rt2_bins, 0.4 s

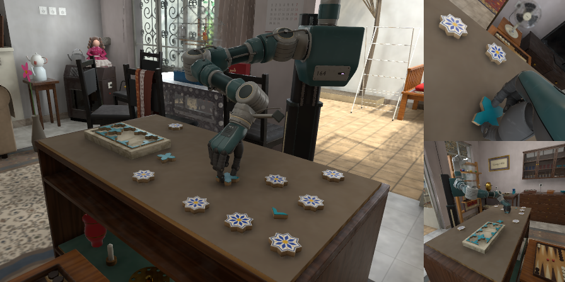R 528 -405 853, 0 0 -100, 67 -74 0, 15, tips 15 24 124, 15 65 125, 7 44 70, -10 41 62, -21 40 56. Base. Camera 1310 -495 1229, -94 5 -33, 5 100 3

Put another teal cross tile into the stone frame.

0 108 106 161 128 128 115 254 128 128 128 128 127 128 128 128 125 128 129 125 127 128 126 128 128 128
